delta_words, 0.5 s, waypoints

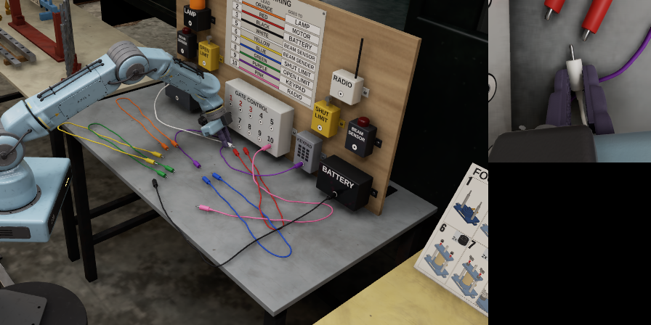R -2 989 1645, 42 86 -27, -54 0 -84, 12. Base. Camera 1004, 3 55 84, 100 -5 0

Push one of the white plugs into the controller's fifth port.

R right 2 up 62 near 21 ccw 11 tipleft 1 close 12 B500500500
